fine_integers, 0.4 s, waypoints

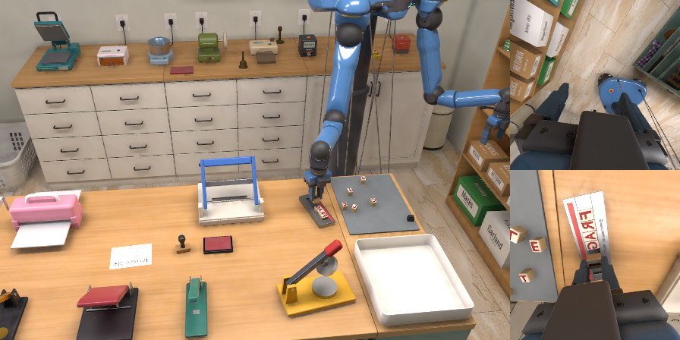R 413 -547 73, 0 0 -100, -9 -100 0, 25. L 451 395 101, 0 0 -100, 0 -100 0, 94. Base. Camera 1580 -1398 1266, -72 36 -60, 44 90 0
41280,-54724,7276,31344,-1439,-24,2484,45118,39532,10131,31415,0,-9,9400,0,0,0

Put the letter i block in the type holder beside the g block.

41288,-54694,6782,31339,-1426,-7,0,45110,39535,10132,31417,0,-8,9400,4,10,4
